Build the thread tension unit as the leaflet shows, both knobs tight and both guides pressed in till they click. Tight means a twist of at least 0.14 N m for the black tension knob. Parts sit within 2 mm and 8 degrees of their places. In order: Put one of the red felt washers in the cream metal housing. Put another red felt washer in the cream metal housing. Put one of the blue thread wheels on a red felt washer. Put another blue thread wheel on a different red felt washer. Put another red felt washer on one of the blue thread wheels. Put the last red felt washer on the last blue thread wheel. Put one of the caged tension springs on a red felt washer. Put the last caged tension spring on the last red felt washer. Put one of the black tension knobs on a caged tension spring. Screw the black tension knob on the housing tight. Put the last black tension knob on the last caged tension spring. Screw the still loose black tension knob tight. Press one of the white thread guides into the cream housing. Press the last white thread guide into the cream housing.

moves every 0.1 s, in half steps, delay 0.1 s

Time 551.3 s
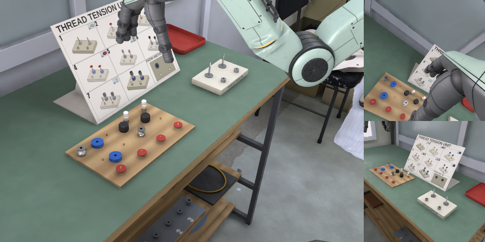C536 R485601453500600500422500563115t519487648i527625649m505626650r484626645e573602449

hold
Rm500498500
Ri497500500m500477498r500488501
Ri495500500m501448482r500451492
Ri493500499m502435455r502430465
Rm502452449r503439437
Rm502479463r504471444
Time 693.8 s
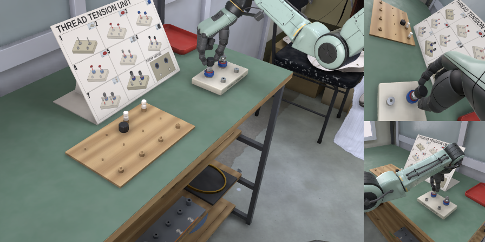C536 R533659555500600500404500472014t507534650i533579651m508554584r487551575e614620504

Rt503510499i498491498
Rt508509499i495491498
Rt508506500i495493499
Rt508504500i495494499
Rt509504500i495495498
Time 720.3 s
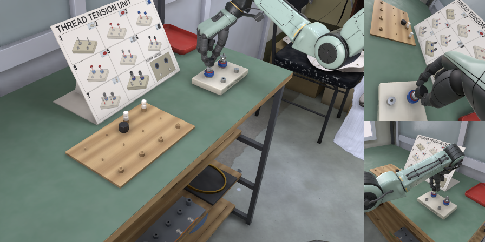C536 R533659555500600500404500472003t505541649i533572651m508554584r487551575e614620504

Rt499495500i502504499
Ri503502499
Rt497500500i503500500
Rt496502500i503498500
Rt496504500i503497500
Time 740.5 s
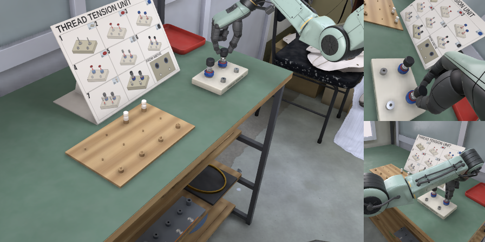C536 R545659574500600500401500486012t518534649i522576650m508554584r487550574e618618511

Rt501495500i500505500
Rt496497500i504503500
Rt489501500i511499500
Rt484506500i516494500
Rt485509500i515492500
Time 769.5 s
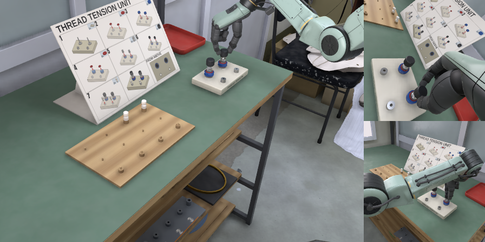C536 R545659573500600500401500486011t515534649i524575650m508554584r487550574e618618511

Rt503496500i498504500
Rt502496500i500505500
Rt497497500i505503500
Rt489501500i511500500
Rt483506500i515494500
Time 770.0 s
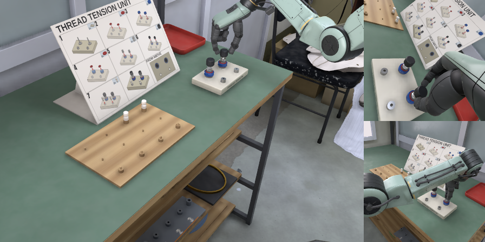C536 R545659573500600500401500486018t520530649i522580650m508554584r487550574e618618511

Rt484509500i514492500
R500500500t492510500i507491500
Rt501510500i500491499
Rt507510499i495490498
Rt509506500i495493498
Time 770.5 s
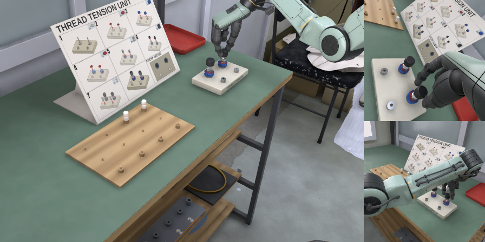C536 R545659573500600500401500486003t502540649i539570650m508554584r487550574e618618511

Ri495495498
Rt508504500
Rt509503499i494496498
Rt510503499i493496498
Rt512504498i492496497
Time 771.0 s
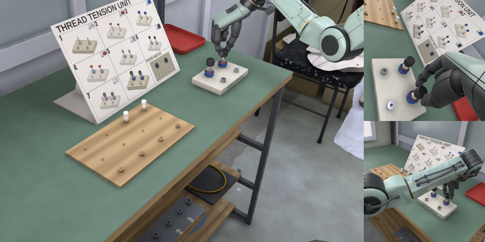C536 R545659573500600500401500486003t506540649i535570650m508554584r487550574e618618511

Rt512505498i492495497
Rt512507498i493494498
Rt511508498i495493498
Rt506500500i497501500
Rt503498500i498503500
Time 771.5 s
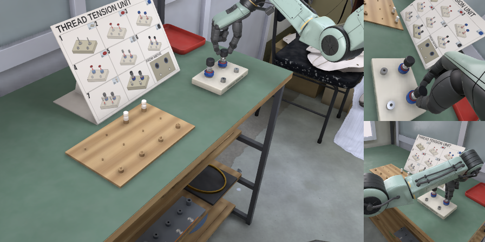C536 R545659574500600500401500486012t517534649i522575650m508554584r487550574e618618511

Rt501496500i499505500
Rt499497500i502504500
Rt492499500i509501500
Rt485504500i514496500
Rt483508499i515492499
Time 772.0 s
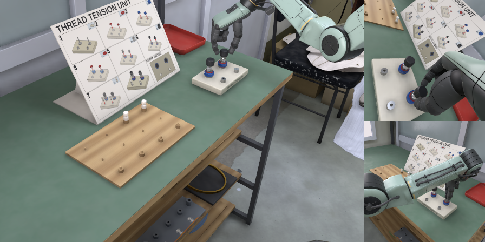C536 R545659573500600500401500486018t517530649i524580650m508554584r487550574e618618511

Rt489509499i510491499
Rt498509499i503492499
Rt505510500i496491499
Rt508510499i494491498
Rt508505500i496494499
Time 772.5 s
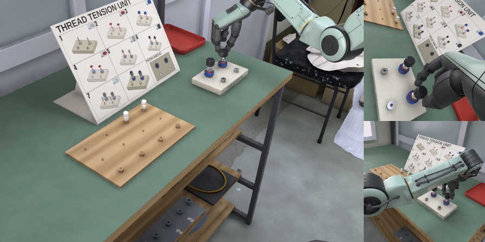C536 R545659573500600500401500486001t503541649i538569649m508554584r487550574e618618511

Rt508504500i496495498
Rt509503500i495496498
Rt510503499i494496498
Rt511504499i493496498
Rt512504498i492496497
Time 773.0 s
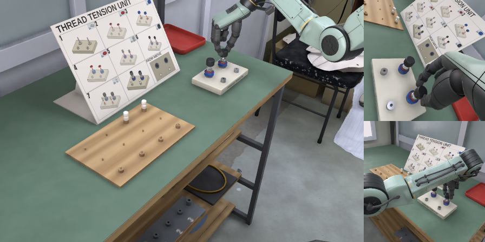C536 R545659573500600500401500486005t507539649i533571650m508554584r487550574e618618511

Rt512506498i492495497
Rt512507498i494494498
Ri496493498
Rt504499500i497502500
Rt502496500i498505500
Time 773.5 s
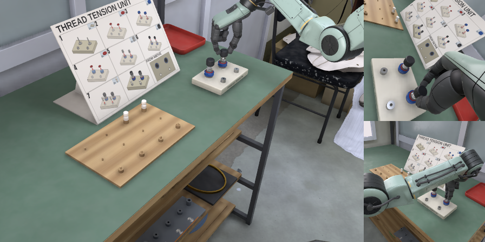C536 R545659574500600500401500486012t518534649i522576650m508554584r487550574e618618511

Rt501495500i501505500
Rt496498500i506503500
Rt488502500i513498500
Rt483507500i516493500
Rt485509500i513491500
